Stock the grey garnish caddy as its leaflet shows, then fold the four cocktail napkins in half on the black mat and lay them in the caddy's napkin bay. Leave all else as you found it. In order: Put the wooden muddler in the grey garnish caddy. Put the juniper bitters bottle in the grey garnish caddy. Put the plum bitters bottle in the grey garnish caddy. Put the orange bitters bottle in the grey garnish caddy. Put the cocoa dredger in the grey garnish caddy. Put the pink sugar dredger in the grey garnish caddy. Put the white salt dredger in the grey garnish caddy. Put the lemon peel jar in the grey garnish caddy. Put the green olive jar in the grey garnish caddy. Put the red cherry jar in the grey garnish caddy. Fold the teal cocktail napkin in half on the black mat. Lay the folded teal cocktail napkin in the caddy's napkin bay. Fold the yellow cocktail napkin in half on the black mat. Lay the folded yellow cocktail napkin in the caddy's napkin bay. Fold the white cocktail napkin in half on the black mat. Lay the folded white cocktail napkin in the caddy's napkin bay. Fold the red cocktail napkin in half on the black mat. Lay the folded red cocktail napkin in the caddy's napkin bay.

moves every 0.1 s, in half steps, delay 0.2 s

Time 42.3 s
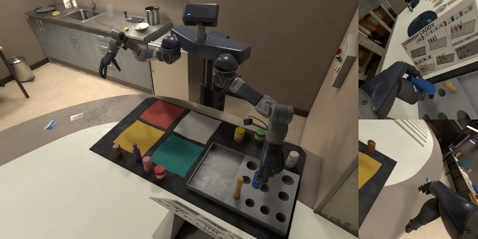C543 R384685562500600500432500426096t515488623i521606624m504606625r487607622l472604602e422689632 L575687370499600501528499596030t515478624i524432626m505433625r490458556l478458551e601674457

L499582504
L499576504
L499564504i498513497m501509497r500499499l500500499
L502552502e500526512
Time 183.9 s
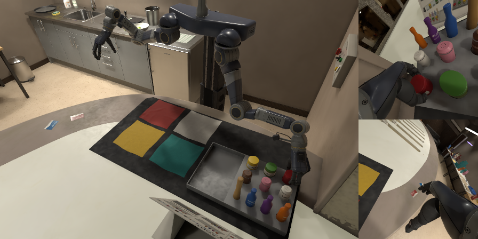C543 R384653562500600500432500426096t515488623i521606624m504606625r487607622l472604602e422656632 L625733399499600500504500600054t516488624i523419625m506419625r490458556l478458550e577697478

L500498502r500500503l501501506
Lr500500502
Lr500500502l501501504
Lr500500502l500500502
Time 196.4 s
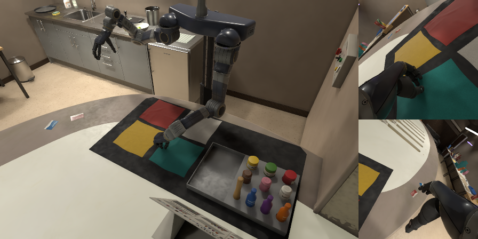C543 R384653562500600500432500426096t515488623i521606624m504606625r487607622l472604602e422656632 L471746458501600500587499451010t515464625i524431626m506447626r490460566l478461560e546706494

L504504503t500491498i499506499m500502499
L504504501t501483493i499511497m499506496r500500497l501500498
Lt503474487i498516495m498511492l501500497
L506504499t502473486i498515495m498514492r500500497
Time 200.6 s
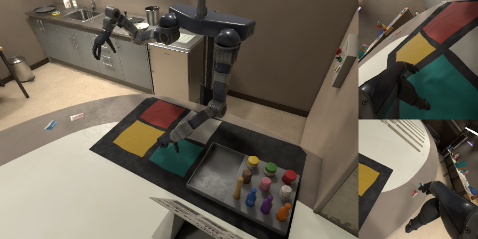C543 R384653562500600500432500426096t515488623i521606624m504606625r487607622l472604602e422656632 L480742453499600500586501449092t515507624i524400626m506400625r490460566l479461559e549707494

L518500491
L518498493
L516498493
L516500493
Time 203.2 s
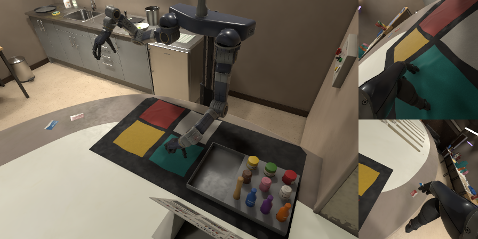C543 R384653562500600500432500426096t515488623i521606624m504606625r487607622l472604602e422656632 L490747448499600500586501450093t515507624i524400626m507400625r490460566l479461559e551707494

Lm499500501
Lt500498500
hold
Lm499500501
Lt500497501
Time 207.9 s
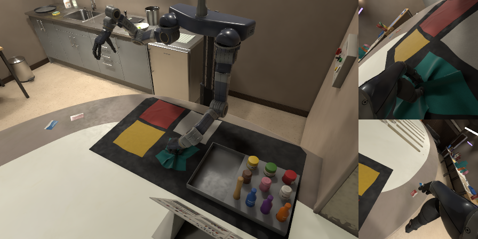C543 R384653562500600500432500426096t515488623i521606624m504606625r487607622l472604602e422656632 L489747448498600501586503450004t515469623i523450624m506450624r490458557l479459552e551707494

Lt500502501r500501503l501501503
L508508500i501501501r500500503
Ll501501502
Lr500500502
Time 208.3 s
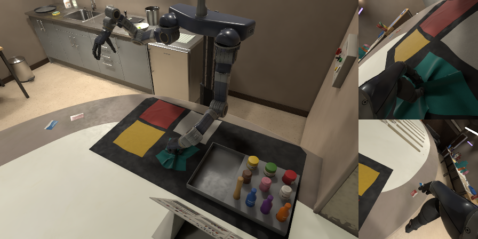C543 R384653562500600500432500426096t515488623i521606624m504606625r487607622l472604602e422656632 L489746448498600501586503449003t516469623i523450625m506451624r490459561l479460556e551707494

L506510501i500501500m500501501l500500501
Ll500500501
Lm500501500r500500501
Ll500500501
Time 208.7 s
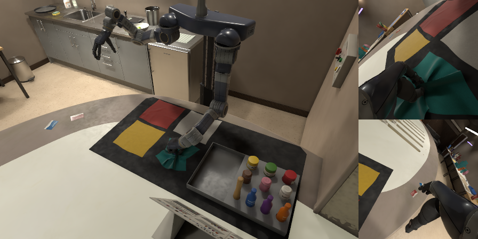C543 R384653562500600500432500426096t515488623i521606624m504606625r487607622l472604602e422656632 L489746448498600501586502449003t516470624i523452625m506452625r490459564l479461557e551707494

hold
Li501499501m500500501
L508508500t499512503i503484504m502484505r500500501
L508506500t500527503i505462504m501465505l500500501
Lt500540499i503449499m500446501r500500501
L504510503t500537496i499453495m499453498
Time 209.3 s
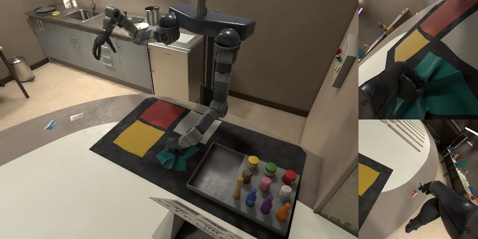C543 R384653562500600500432500426096t515488623i521606624m504606625r487607622l472604602e422656632 L490746448498600500586502450012t515472625i525445627m506447626r490459565l479461558e551707494

Lt500529493i495466491m498461495
L499510504t500512497i496484495m499468493
Lt500501500i499496499m499476493
L502504502t500495502i501502501m500493498
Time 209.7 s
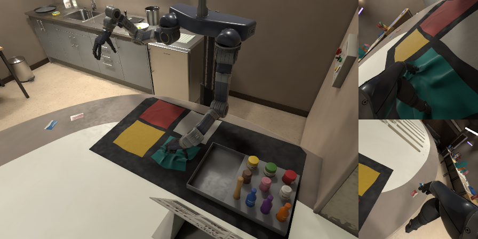C543 R384653562500600500432500426096t515488623i521606624m504606625r487607622l472604602e422656632 L490747448498600501586503450096t515518621i523391623m505389623r490459566l478461559e551707494

Lt500493502i501503501m501508503
Lt500492503m501513505
Lt500492503i500502501
L502504500t500492503i500502501m500507502
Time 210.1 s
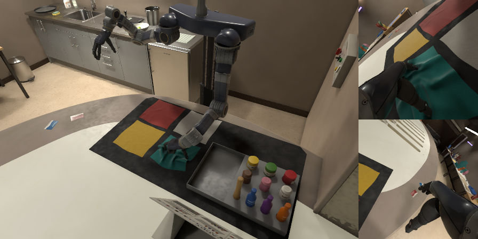C543 R384653562500600500432500426096t515488623i521606624m504606625r487607622l472604602e422656632 L490747448498600501586502450096t515516621i524393624m506387623r490459566l478461559e551707495

Lt500492503m500507502
Li500501500m500508502
Lt500492502m500508502
Lt500492503m500509502
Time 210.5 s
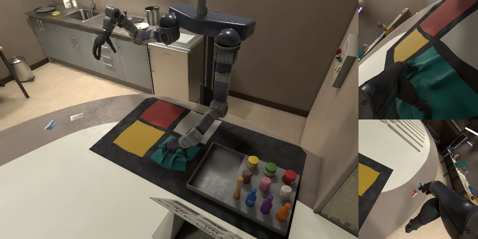C543 R384653562500600500432500426096t515488623i521606624m504606625r487607622l472604602e422656632 L490747448498600501586502449096t515514622i524394624m506389624r490459566l478461559e551707494

Li500497499
Lt500492503m500509502
L504506501
hold
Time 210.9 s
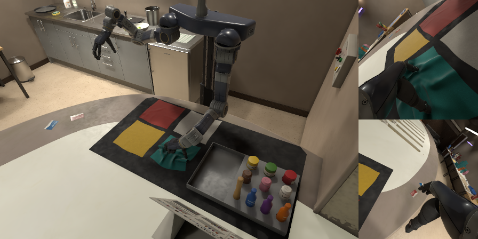C543 R384653562500600500432500426096t515488623i521606624m504606625r487607622l472604602e422656632 L490747448498600501586502449096t515513623i523396625m506391625r490459566l478461559e551707494

L504506501m500508501
Li500499500
Lt500493502m500508501
L504504501
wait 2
L504506501
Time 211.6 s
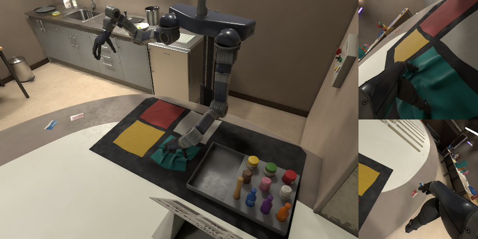C543 R384653562500600500432500426096t515488623i521606624m504606625r487607622l472604602e422656632 L490747448498600501586502450096t515511623i523394624m506395625r490459566l478461559e551707494

Lm501505501
Lt500495501
hold
Lm500504501
Lt500496501
hold
Lm500504501
Lt501497501m500503501
hold
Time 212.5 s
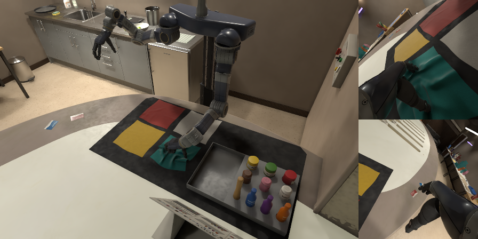C543 R384653562500600500432500426096t515488623i521606624m504606625r487607622l472604602e422656632 L490747448498600501586502450096t515511623i523394624m506395626r490459566l478461559e551707495

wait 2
Lt501498500m500502500
L504504501
hold
Lm500501501
L502504500
Lt501497501
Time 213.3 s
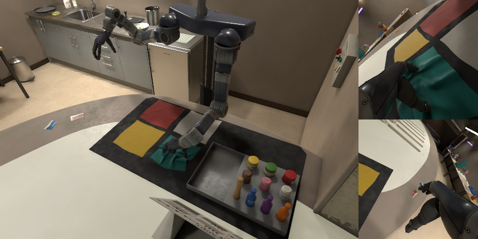C543 R384653562500600500432500426096t515488623i521606624m504606625r487607622l472604602e422656632 L490747448498600501586502449096t515510623i523394624m507395626r490459566l478461559e551707494

hold
Lt500498500
Lm500501500
hold
hold
Lm500500501
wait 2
Lm499500500
hold
Lm499499499
Lt500498501
hold
Lt500497501
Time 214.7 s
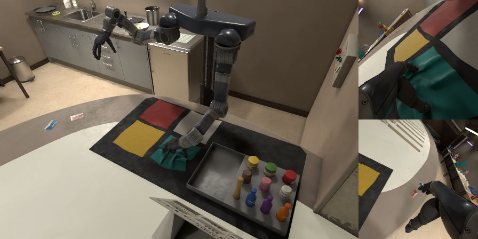C543 R384653562500600500432500426096t515488623i521606624m504606625r487607622l472604602e422656632 L490747448498600501586502449096t515510623i523394624m506394625r490459566l478461559e551707494

hold
Lt500498500
Lm500498501
hold
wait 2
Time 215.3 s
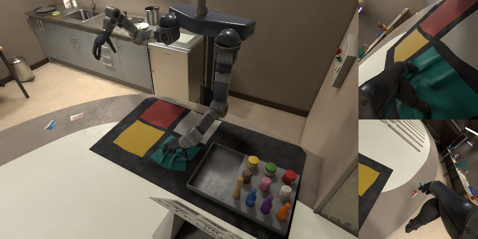C543 R384653562500600500432500426096t515488623i521606624m504606625r487607622l472604602e422656632 L490747448498600501586502449096t515509623i523394624m506394625r490459566l478461559e551707494

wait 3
Lm499498500
Lt501498501
hold
hold
Lm499498499
hold
hold
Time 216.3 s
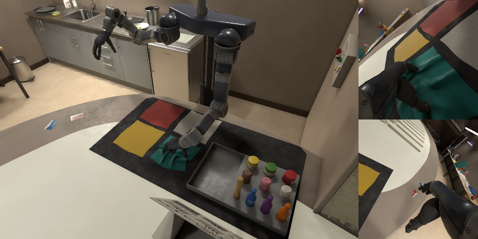C543 R384653562500600500432500426096t515488623i521606624m504606625r487607622l472604602e422656632 L490747448498600501586502449096t516509623i523394624m506394626r490459566l478461559e551707494

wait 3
Lt500499500
hold
Lm500499501
hold
hold
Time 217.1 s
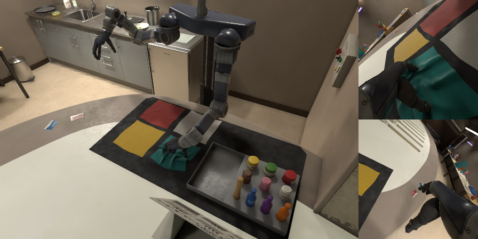C543 R384653562500600500432500426096t515488623i521606624m504606625r487607622l472604602e422656632 L490747448498600501586502449096t516509623i523394624m506393625r490459566l478461559e551707494

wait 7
Lm500500499
hold
hold
Lt500497500
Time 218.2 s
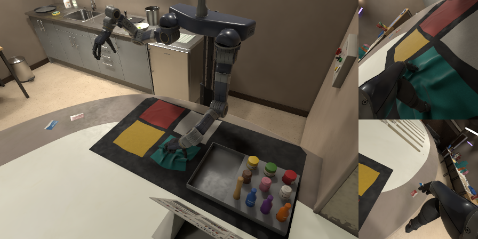C543 R384653562500600500432500426096t515488623i521606624m504606625r487607622l472604602e422656632 L490747448498600501586502450096t516510623i523394624m506393625r490459566l478461559e551707494

L504504501t500497501m501500501
Lt500498500
hold
hold
hold
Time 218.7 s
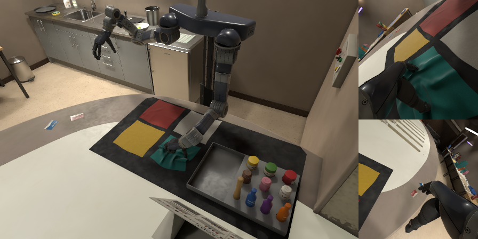C543 R384653562500600500432500426096t515488623i521606624m504606625r487607622l472604602e422656632 L490747448498600501586502450096t516509623i523394624m506393625r490459566l478461559e551707494

hold
hold
hold
Lm500501501
hold
hold
Lm500501500
Lm500502500
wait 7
Lm500502501
Rr500499500
Ri501500500m501500500r500482501l500495503
Ri502500500r501452490l503467506
Ri502500500m502500500r502439461l507440489
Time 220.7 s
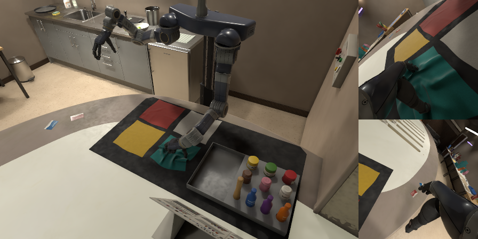C543 R384653562500600500432500426096t515488623i521606624m504606625r487606622l472604602e422656632 L490747448498600501586502450096t515509622i523394624m506393625r490459566l478461559e551707494

Rr502458450l507444459
Rl502473455
Rr501498482l501496474
Rl500501491
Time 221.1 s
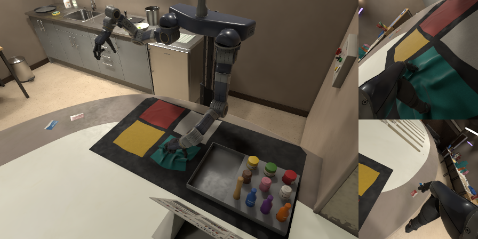C543 R384653562500600500432500426096t515488623i523605624m506606625r489542585l478543590e422656632 L490747448498600501586503450096t515510622i523394624m506393625r490459566l478461559e551707494

Rr500500498l501500498 Lm500503501
R507502495t500506501i500490501m500493500r500500498l500501497 L502500502
R517508483500498500500t500512501i500486501m500488500 L502490502
R529516467500494500500t500508501i501494500m500488500l500500498 L504474501
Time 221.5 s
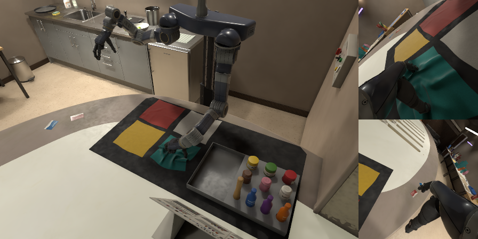C543 R384653562500600500432500426096t515488623i523606624m506606625r490540568l479538562e422656632 L490747448498600501586503450096t515510622i523394624m506393625r490459566l478461559e551707494

R542524451500492500500t500506500i501496500m500495500 L504456499t499503500m500499499
R552532443500492500500i500499500 L505450497500498500500t499504500m500498499
R554534439500492502500t500510501i500494501m500497500r500501498l500500499e490516476 L507454495500496500500
R552534439500492502500t500503500i500499500m500499500r500500499l501500500e489514473 L509464494500490500500
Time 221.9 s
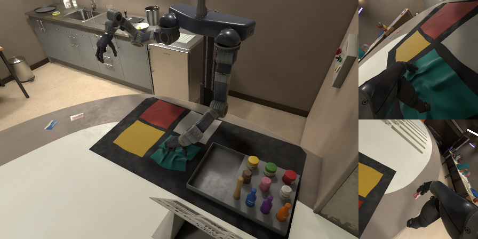C543 R390657554500600500436500423080t515499624i524593625m506594625r490540566l479539560e421660628 L490740448498600501586502450096t515510623i523394624m506395626r490459566l478461559e550707493

R552534439498492500500t500508500i500496500m500495500r500500499l501500499e488514467 L507480493502480500500
R552534439498490500500t500497500i500502500m500499500r500500501l500500501 L507492495502472500500
R552534441500490500500i500502500 L509498494500470500500
R552534441500492500500t500496500 L510498492498470500500
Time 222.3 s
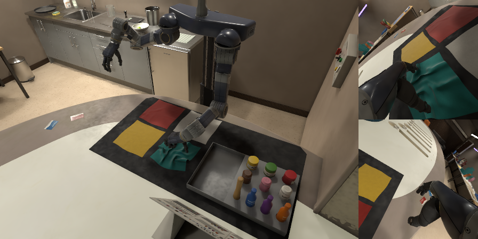C543 R401665540500600500440499420069t515506625i524589626m506591625r490540565l479539559e418663621 L491734446498600501591502460096t515512623i523394624m506394625r490459566l478461559e551707495

R552532439498492500500m500501500 L509498494500470500500
R552532439498490500500e486508455 L510498492500470500500
R552534439500490502500e487506453 L510500492500470500500
R552534439500492502500e488506447 L510500492500470500500
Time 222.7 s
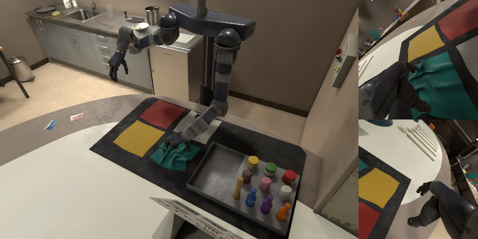C543 R411672528500600499445500416074t515502625i524592626m506591625r490540566l478539560e416665614 L492734445498600501598502479096t515512623i523394624m506394625r490459566l478461559e552708498

R552534441498492500500 L510500492500470500500
R550534440498492500500 L510500492500470500500
R550534440500492500500 L510498492500470500500
R552534439500490500500 L510498492498472500500
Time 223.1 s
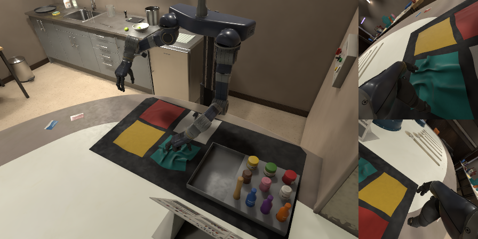C543 R423681512500600499452499412075t515502625i524592626m506592625r490540566l478539560e413668600 L494734442498600501600502505096t515512623i523394624m506394625r490459566l478461559e554710504

R552534441498490502500e501506441 L510498492498472500500
R552534441498492502500e503504442 L509500494500470500500
R550534440498492500500e508506438 L509498494500470500500
R552534441500490500500 L510500492500470500500
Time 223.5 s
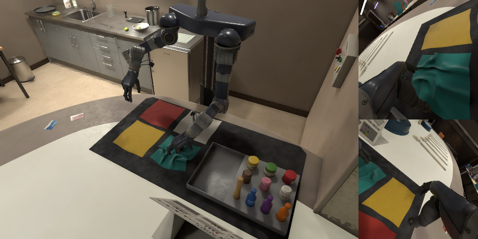C543 R432688500499600499458499409075t515502625i524592626m506592625r490540566l478539560e413669589 L496734440498600500597502524096t515512623i523394624m506394625r490459566l478461559e555710508

R550534440500490500500 L510500492500470500500
R550532440498492500500 L510498492500470500500
R550532440498492500500e519506443 L510498492498470500500
R552534443498490502500e519502443 L509498494498470500500
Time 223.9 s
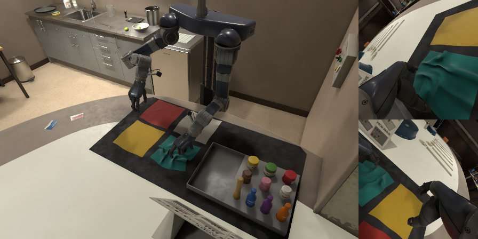C543 R444696485500600500464499407075t515502625i524592626m506592625r490540566l478539560e416671572 L498734438498600500588501548096t515512623i523394624m506394625r490459566l478461559e556711512

R552538443498488502500e522504447 L509500494500472500500
R549542446498488500500e525510454 L507500493500472500500
R545552454498492500500e528514460 L505500495500470500500
R542560461498496500500 L505502497500472500500
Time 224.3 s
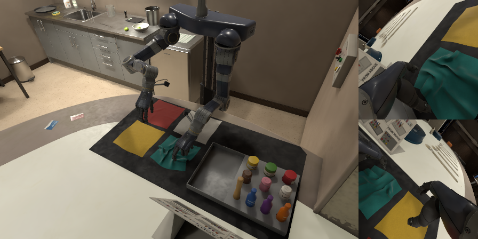C543 R455704472499600499472499404075t515502625i524592626m506592625r490540566l478539560e421672560 L500734436499600499575501566096t515512623i523394624m506394625r490459566l478461559e557711515

R538568471498496500500 L507506495498480500500
R532568482 L507514495498488500500
R524556492498498500500 L504516499500494500500
R515536497 L502512502
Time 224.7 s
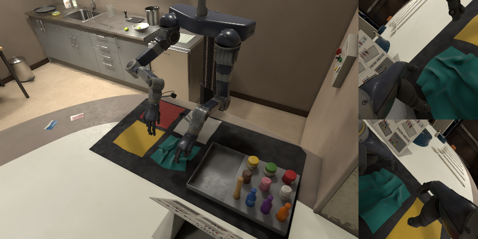C543 R463716464499600499476499403075t515502625i524592626m506592625r490540566l478539560e426676555 L501735434499600499562502578096t515512623i523394624m506394625r490459566l478461559e557711516

R506516501500498500500
R502504502
hold
hold
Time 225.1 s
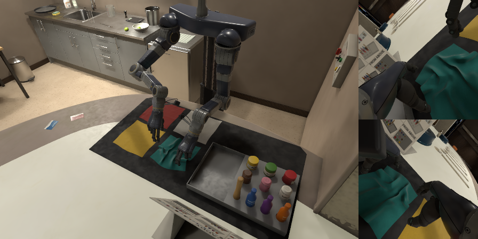C543 R467725462500600499477499403075t515502625i524592626m506592625r490540566l478539560e429679555 L501737434499600499560502580096t515512623i523394624m506394625r490459566l478461559e558711517

L502500502
hold
R499498504
hold
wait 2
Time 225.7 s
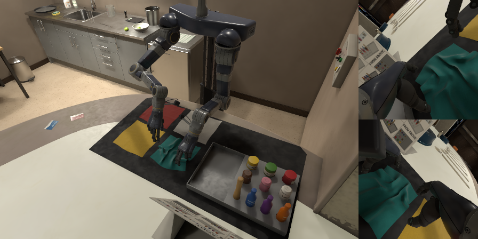C543 R466725462500600499477499403075t515502625i524592626m506592625r490540566l478539560e429679555 L501737434499600499560502580096t515512623i523394624m506394625r490459566l478461559e558711517

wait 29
L501506504t500490502i500507501m500504500
L501516504t500482502i500515501m500512500
L501520504i500514501m500512500
L501518504t500494500i500510500m500512500
